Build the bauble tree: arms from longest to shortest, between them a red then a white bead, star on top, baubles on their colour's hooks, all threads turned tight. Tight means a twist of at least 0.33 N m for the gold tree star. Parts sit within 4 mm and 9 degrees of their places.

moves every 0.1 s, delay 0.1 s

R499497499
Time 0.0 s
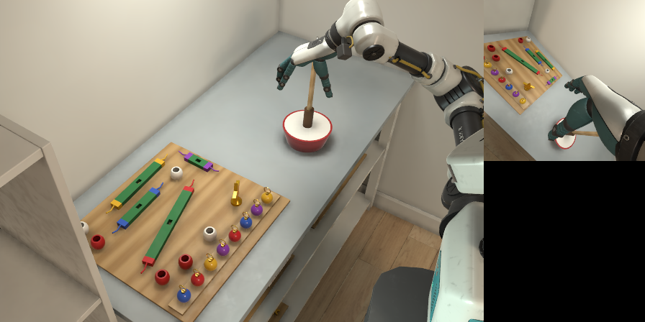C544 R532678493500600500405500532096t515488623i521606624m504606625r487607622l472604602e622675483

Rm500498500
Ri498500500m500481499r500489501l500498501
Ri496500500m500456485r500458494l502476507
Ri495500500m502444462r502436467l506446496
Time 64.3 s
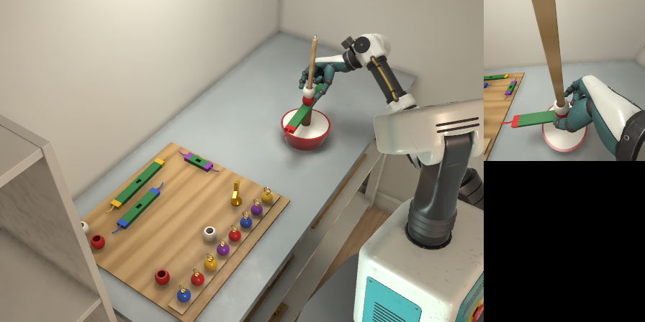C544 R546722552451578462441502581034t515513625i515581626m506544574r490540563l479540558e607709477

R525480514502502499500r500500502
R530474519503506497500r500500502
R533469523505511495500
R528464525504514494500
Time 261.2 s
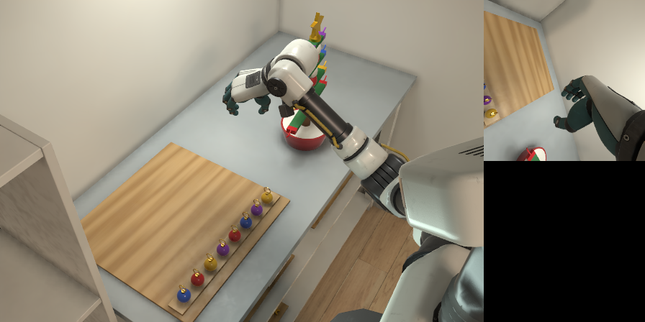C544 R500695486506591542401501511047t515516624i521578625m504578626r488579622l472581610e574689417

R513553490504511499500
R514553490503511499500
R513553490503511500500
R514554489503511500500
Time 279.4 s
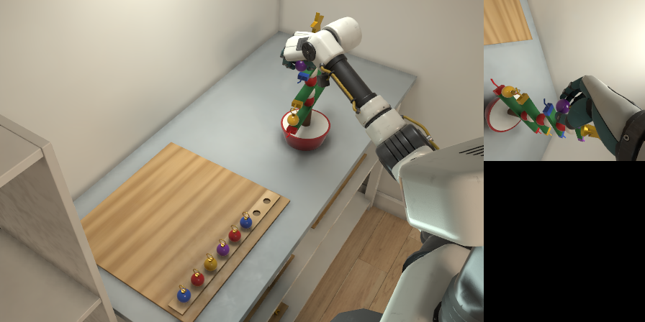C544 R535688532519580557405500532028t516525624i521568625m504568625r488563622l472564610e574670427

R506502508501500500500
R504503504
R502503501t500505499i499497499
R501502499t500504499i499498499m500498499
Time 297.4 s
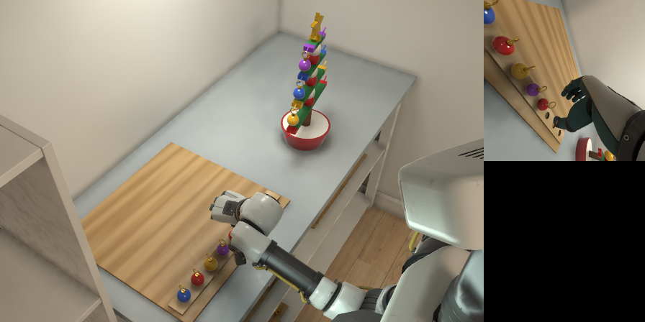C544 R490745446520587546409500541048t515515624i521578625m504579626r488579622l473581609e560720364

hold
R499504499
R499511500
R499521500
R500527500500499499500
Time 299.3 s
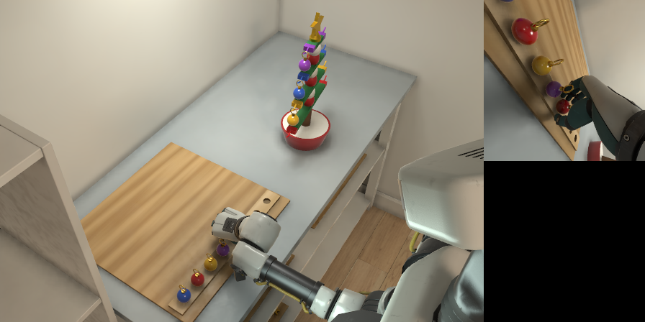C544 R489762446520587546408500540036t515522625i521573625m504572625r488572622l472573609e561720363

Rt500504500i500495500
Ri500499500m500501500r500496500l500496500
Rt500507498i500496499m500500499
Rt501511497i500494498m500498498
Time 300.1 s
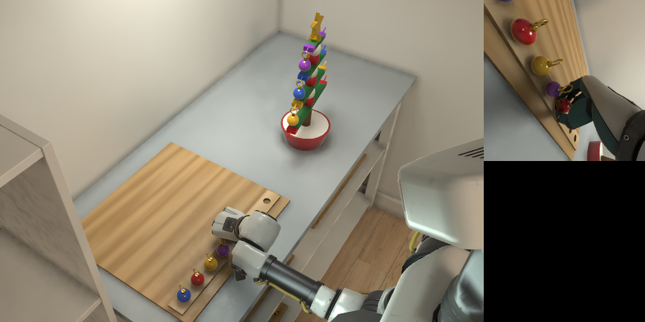C544 R489760446520587546408500540028t515526624i521569625m504570625r488565622l472566609e561720363

R504469506
R508469515500499500500i500496499m500498500
R514476526
R519483538500499501500
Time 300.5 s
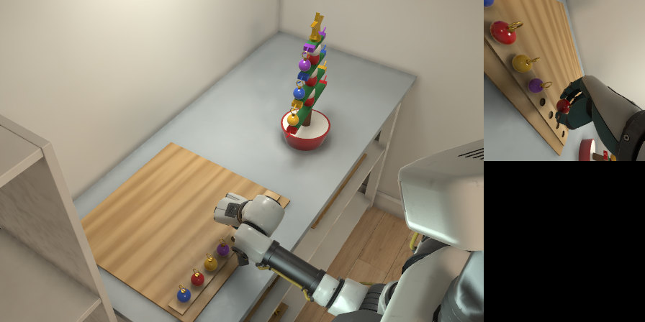C544 R492749452520587546408500539028t515526624i521569625m504569625r488564622l472566609e563719370

R524486546500498501500
R527485551501498501500
R528485552501498501500
R528486551500498500500
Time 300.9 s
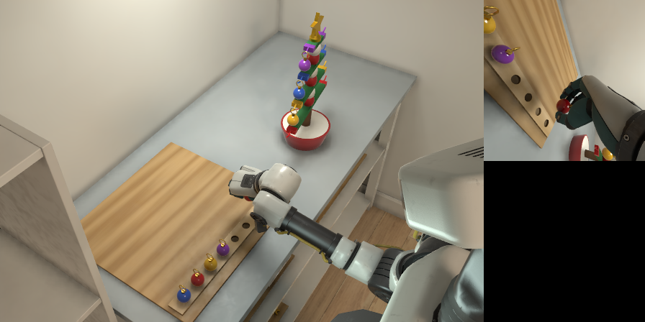C544 R502744472517587547407499537028t515526624i521569625m504569625r488564622l472566609e574712388

R529486551500498500500
R531488550500498499500
R533491549499497498500
R532494545499496499500
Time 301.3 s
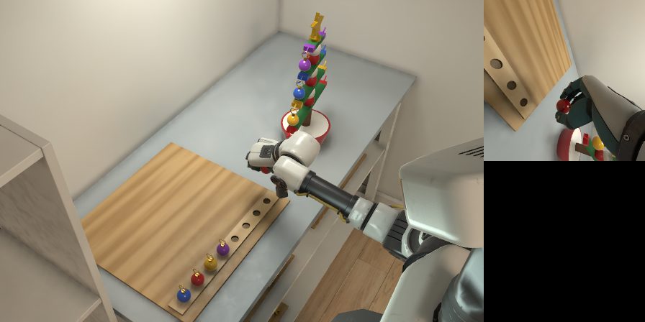C544 R515740493517587546406501534028t515526624i521569625m504569625r488564622l472566609e581701404

R528498540500495500500t500507499i500495499m500497499
R521503531501495501500t500508499
R513505521t500510498i500494499m500496499
R507504512501499500500t500508498i500495499m500497499
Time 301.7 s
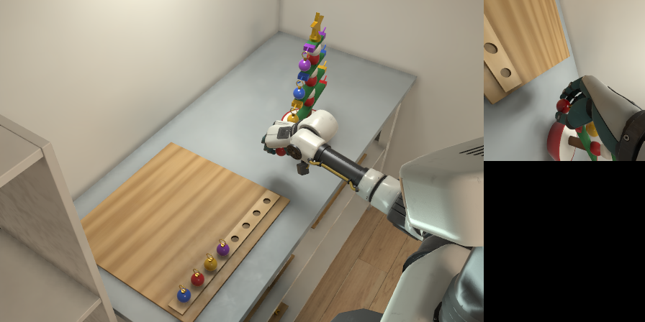C544 R524741507514587547404500528028t515526624i521568625m504569625r488564622l472566609e582694411

Rt500506499i500496499
hold
hold
hold
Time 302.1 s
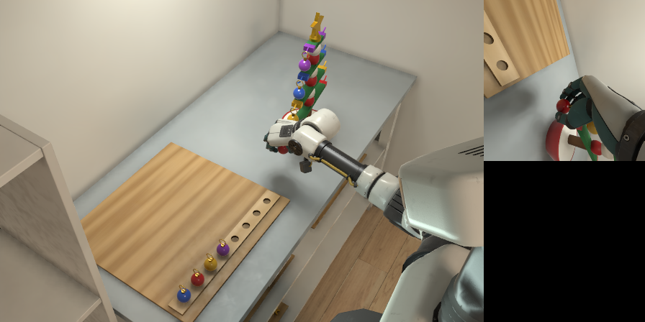C544 R524742508514587548404500528028t515525624i521568625m504569625r488564622l472566609e581694411

R503499502
R505501507501500500500
R507502511
R507502512
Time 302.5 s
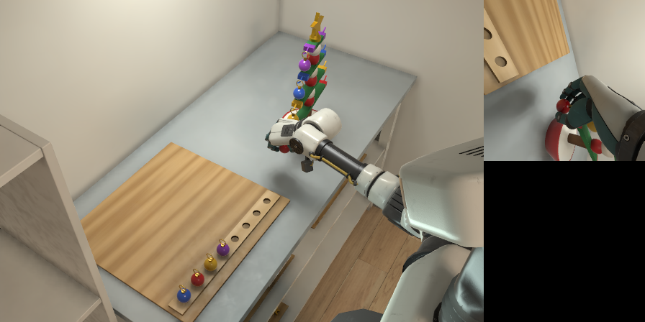C544 R526743511514586548404500528028t515525624i521568625m504569625r488564622l472566609e580693412

R507502511
R505502509
R503503505
R501503502
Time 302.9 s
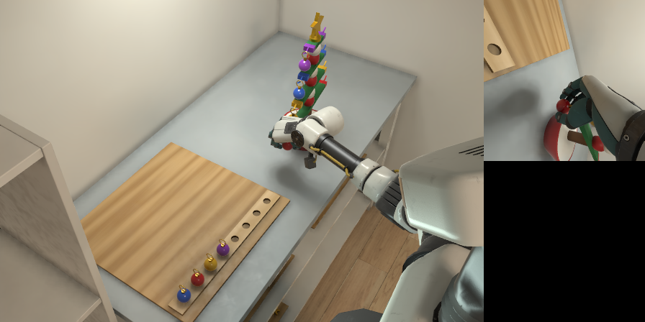C544 R528745515514586548404500528028t515525624i521568625m504569625r488564622l472566609e576692414

hold
R500499498
hold
hold
hold
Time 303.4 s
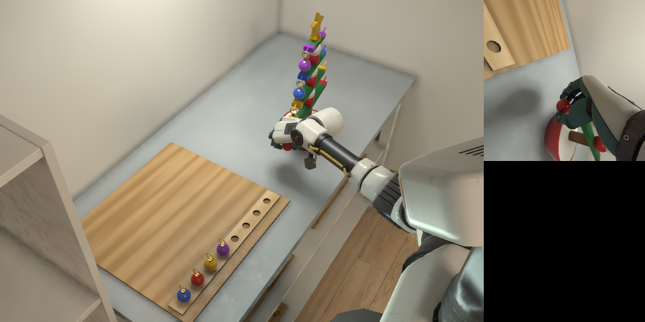C544 R528746515514586548404500528028t515525624i521568625m504569625r488564622l472566609e576692414

hold
Rt501507498i499497499
hold
R501497498
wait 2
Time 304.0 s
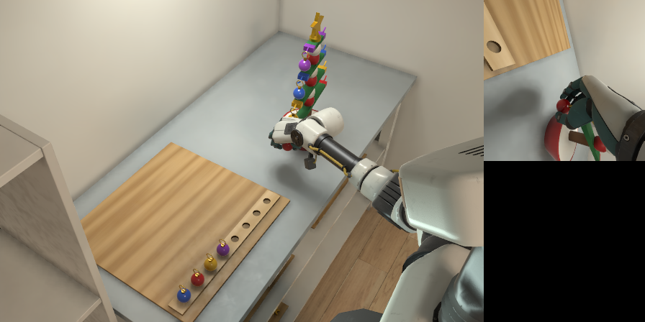C544 R528746515514586548404500528028t515526624i521569625m504569625r488564622l472566609e576692414

R500498498
hold
Rt500503500i500498500m500499500
Rt499500500i500499500m500499500
Rt500498500i500502500m500502500r500502500l500502500
Rt500496500i500504500m500504500r500505500l500505500
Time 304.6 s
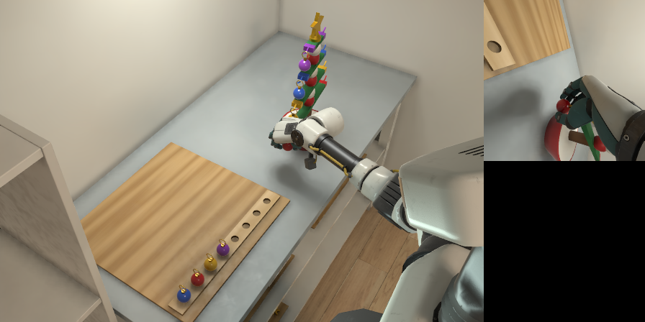C544 R528746515514586548404500528030t515524624i521569625m504569625r488564622l472566609e576692414

Rt500491500i500510500m500509500r500511500l500513500
Ri500508500r500511500l500512500
Rr500510500l500509500
hold
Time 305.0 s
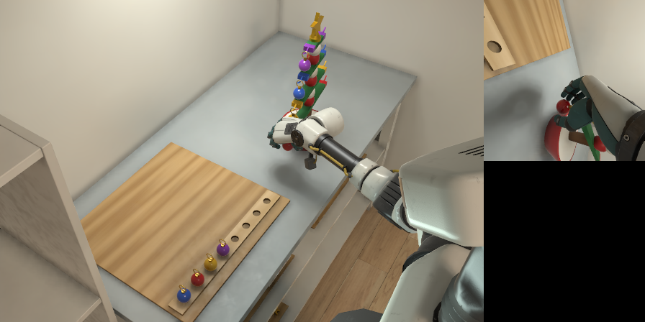C544 R528746515514586548404500528046t515516624i521578625m504578625r488575622l472579609e576692414

hold
hold
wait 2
R499496494
R497494488
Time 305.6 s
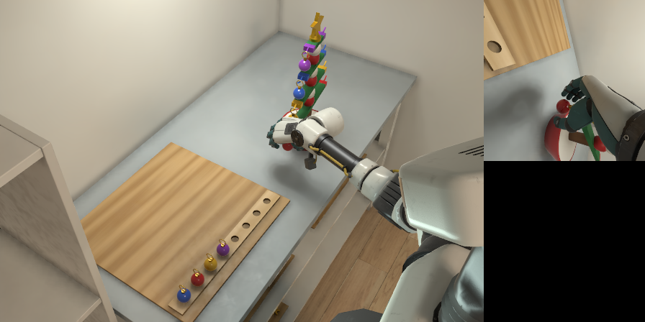C544 R528746515514586548404500528048t515515624i521578625m504578625r488579622l472581609e577692414

R495491480
R493489474
R490487467498501500500
R486486461495501501500
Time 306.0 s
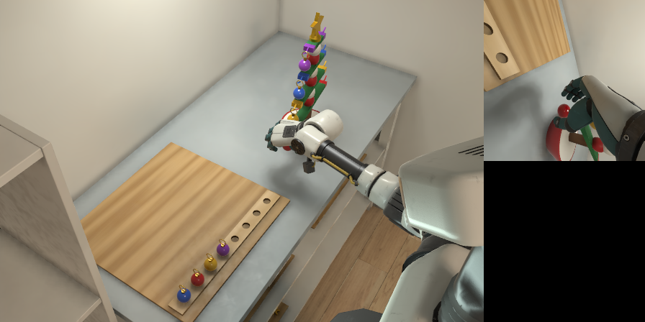C544 R526743507514586548404500528048t515515624i521578625m504578625r488579622l472581609e585695410

R481487455491500502500
R478488452489500503500
R475489452487500504500
R473491453486501504500
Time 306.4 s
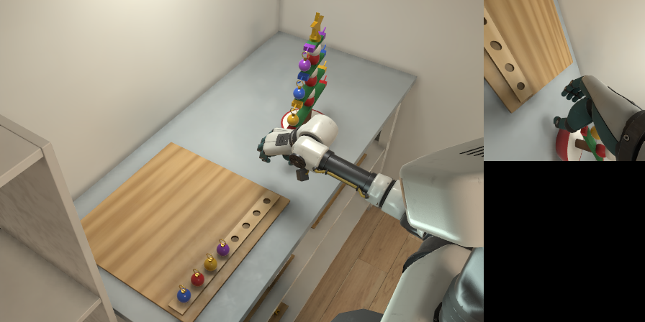C544 R518738489512592538404500529048t515515624i521578625m504578625r488579622l472581609e590696407

R471493454485501505500
R469495455484501505500
R468498456483501506500
R467500456482501506500
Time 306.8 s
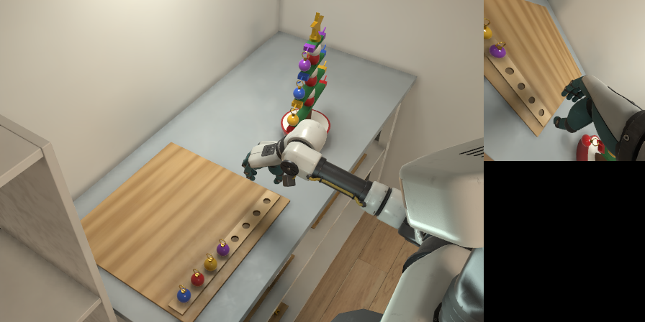C544 R506737471506598518405500530048t515515624i521578625m504578625r488579622l472581609e585701404

R467501457482501506500
R468501457482501506500
R469502459484501506500
R472502461485501505500
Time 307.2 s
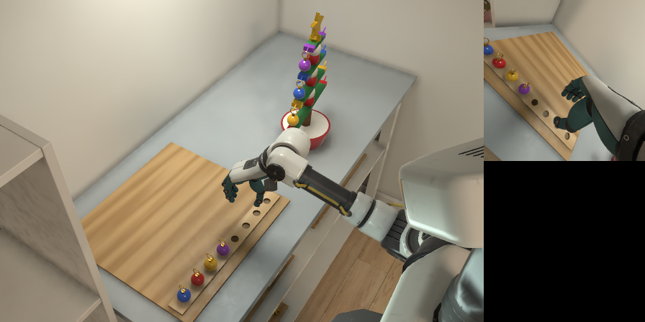C544 R493738453498600493405500532048t515515624i521578625m504578625r488579622l472581609e576706398

R476504467487501504500
R482508476490500503500
R489513484494500502500
R494514490497500501500
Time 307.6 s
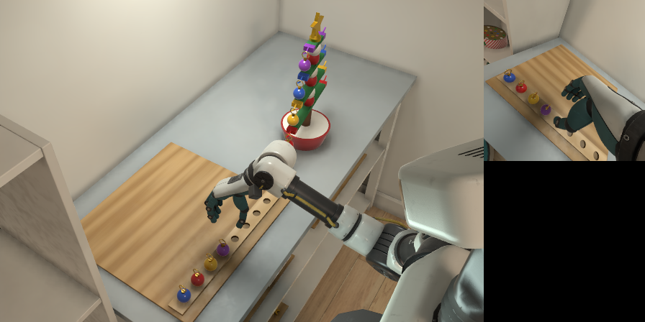C544 R484741440493597477405501532048t515515624i521578625m504578625r488579622l472581609e570709393

R498511495
hold
hold
hold
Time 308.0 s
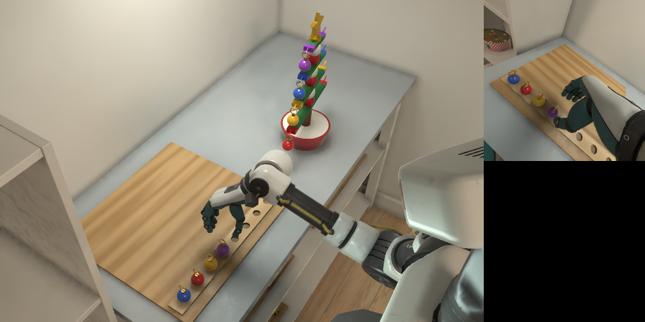C544 R483745439492597476405501532048t515515624i521578625m504578625r488579622l472581609e569710392

hold
hold
hold
R500499499
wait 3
R500504497
R499511495500500501500
R499520492
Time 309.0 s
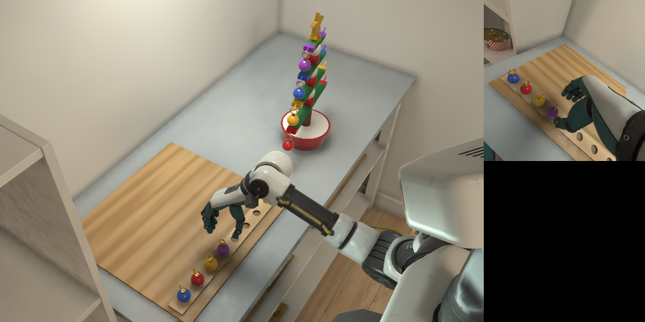C544 R483747438492597476405500532048t515515624i521578625m504578625r488579622l472581609e569711391

R499526492
R499526494
R499522498
R500515499
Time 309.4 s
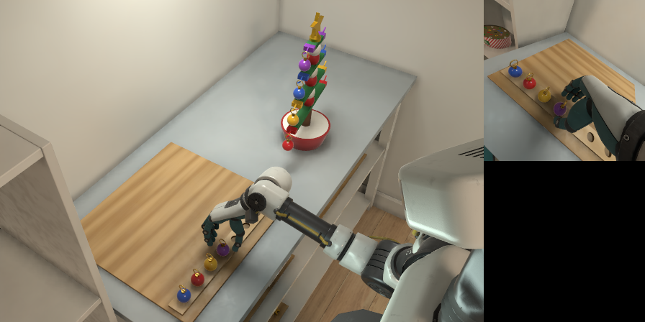C544 R482757436492597475405500532048t515515624i521578625m504578625r488579622l472581609e568713387

R500511499
R500505499
hold
hold
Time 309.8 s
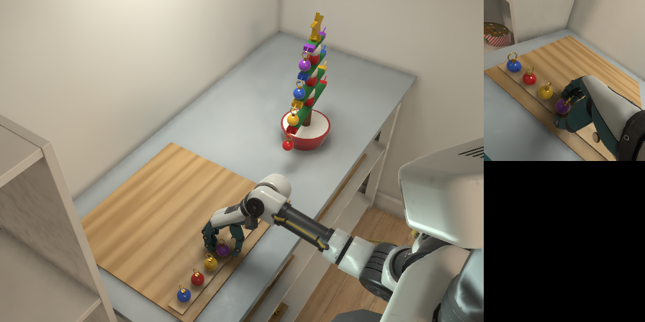C544 R482761436491597476405500532048t515515624i521578625m504578625r488579622l472581609e568713386

Rt500507500i500494500m500494500r500493500l501495500
Rt500503500i500499500m500499500r500494500
Rt501507500i500497500m500499500r500494500l500495500
Rt500504500i500496500m500495500r500494499l500496500
Rm500495500r500494500l500496500
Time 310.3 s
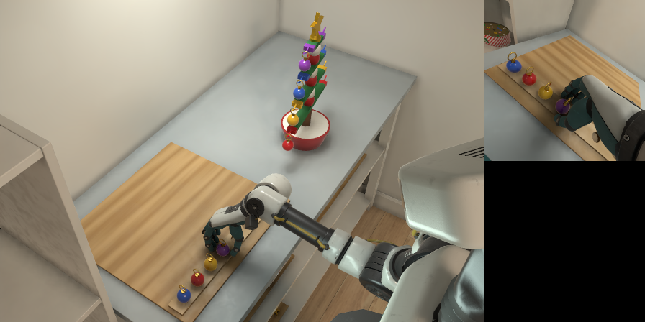C544 R482761436491597476405500532038t515521624i521574625m504575625r488572622l472575609e568713386

Rt500503500i500496500m500495500l500496500
Rt500504500i500496500m500495500r500498500l500496500
Ri500496500
Rt500501500i501500500m501500500r500498500l500497500
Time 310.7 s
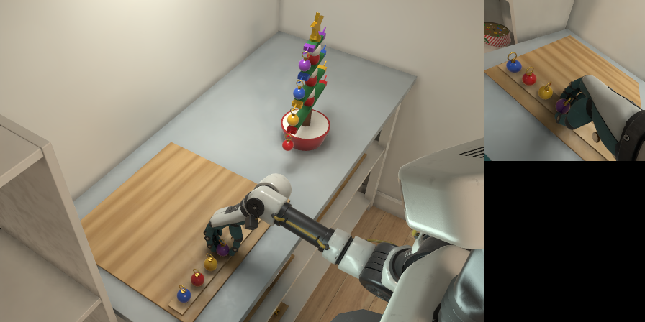C544 R483761436491597476405500532030t515524624i521569625m504569626r488567622l472570609e568713386

Rt500506498i500499499m500500499
Rt501510498i500497499m500499499
Rt501510498i499495499m500497499
R500497499i500494499m500496499r500499500l500499500
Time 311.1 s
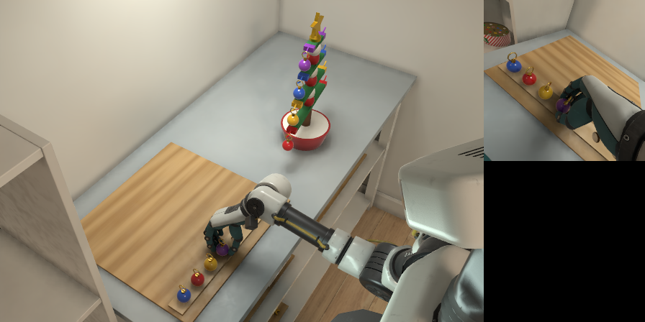C544 R483761436491597476405500532028t515526624i521570625m504570625r488566622l472568609e568713386

R500490499m500495499l500498500
R500481500t500509498i500493499r500498500
R499468502
R497458506500499499500
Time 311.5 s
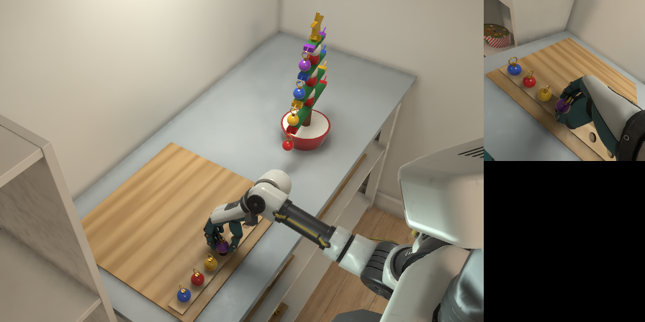C544 R483755437492597476405500533028t515526624i521569625m503569625r488564622l472566610e569712388

R492450514501498498500
R488448522501497496500
R486447527501496495500
R487447528501496495500
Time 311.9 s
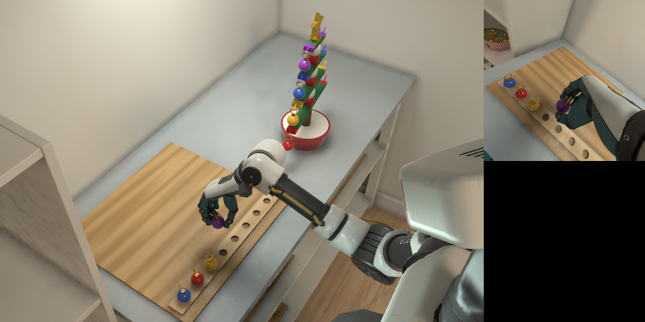C544 R479735445497597477404504529028t515526624i521569625m503569625r488564622l472566610e560706398

R488447529501497495500
R490447528501498495500
R490446529502499496500
R491447529502499496500
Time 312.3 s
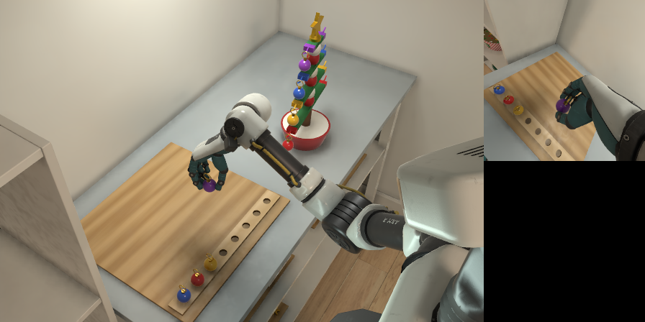C544 R474714457504597478404510526028t515526624i521569625m503569625r488564622l472566610e546693408

R492448529502499496500
R494448529502500496500
R495451527502501496500
R497456524
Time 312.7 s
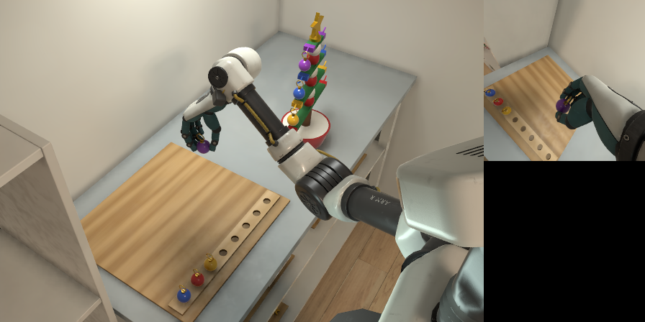C544 R472695469509597480405514526028t515526624i521569625m503569625r488564622l472566610e533675414

R498466518501501498500
R500478511
R500489504501501499500
hold
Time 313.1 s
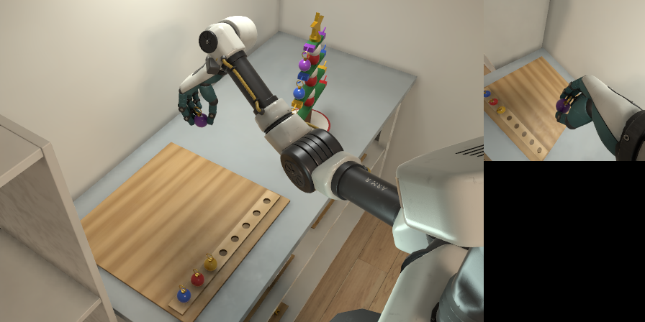C544 R471685475511597480405516528028t515526624i521569625m503569625r488564622l472566610e528663417

hold
hold
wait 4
B500499500
B500495500
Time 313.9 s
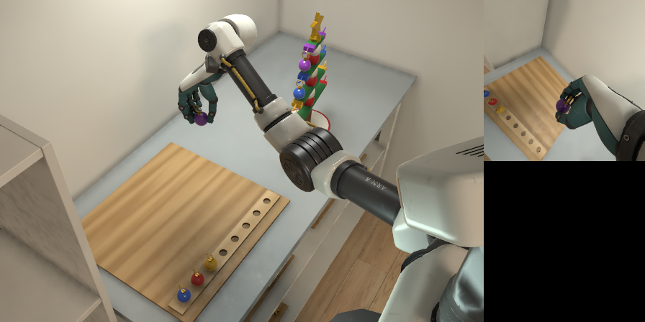C544 R471685475511597480405516528028t515526624i521569625m503569625r488564622l472566610e528664417

R501498498 B500490500
B500485500
B499479500
B499474500
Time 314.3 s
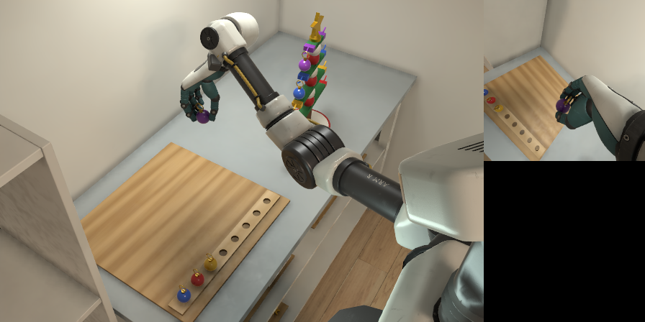C544 R474685479511597481405516528028t515526624i521569625m503569625r488564622l472566610e531664422

B499470501
Rt502510498m501496499 B500465501
B499461500
B499457500
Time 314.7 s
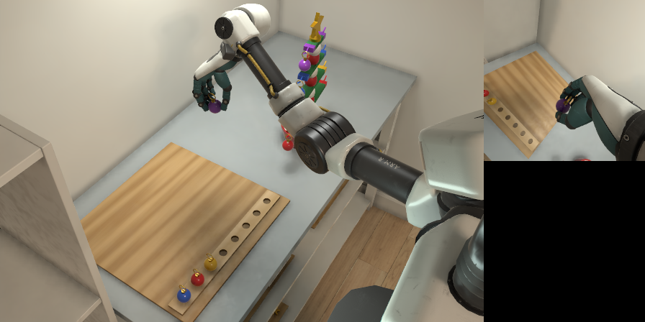C544 R481685490511597481405516528028t516526624i521569625m504569625r488564622l472566610e539664434

B499454500
R501497498 B499451500
B499449500
B499446501
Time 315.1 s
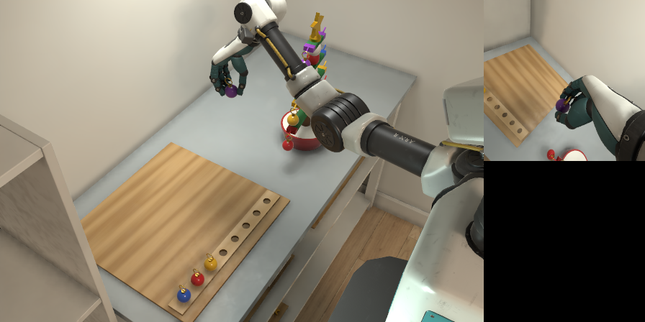C544 R492685506511597480405516528028t516526624i521569625m504569625r488564622l472566610e550664450

B499445501
B498445500
B498444500
B498444501
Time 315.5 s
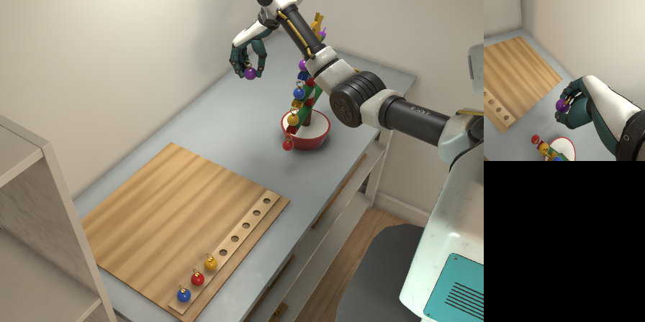C544 R504685525511597480405516528028t516526624i521569625m504569625r488564622l472566610e562664470

Rt500510498 B499445501
B499446500
B499447500
B499449500
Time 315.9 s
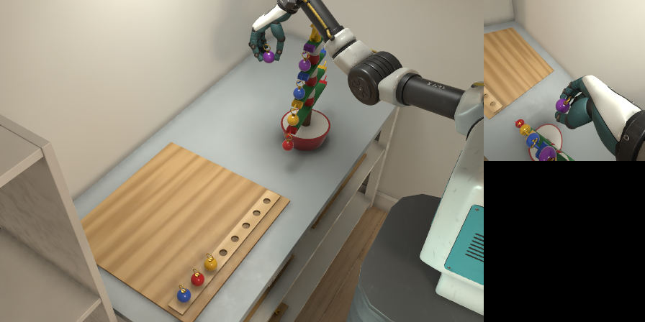C544 R516685545511597480405516527028t516526624i521569625m504569625r488564622l472566610e574664489

B499453501
B499456501
B499460500
B499463500
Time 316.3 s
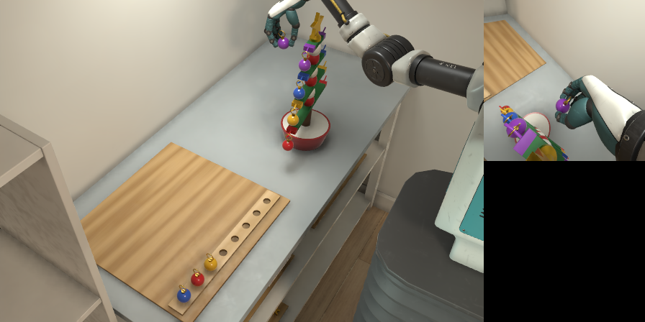C544 R527685561511597480405516527028t516526624i521569625m504569625r488564622l472566610e584664504

B499467500
B499472500
B500477500
B500482500
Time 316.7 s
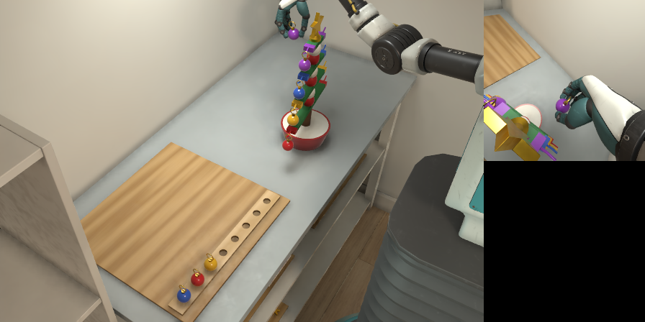C544 R534685572511597480405516527028t516526624i521569625m504569625r488564622l472566610e591664515

B500487500
B500493500
hold
hold
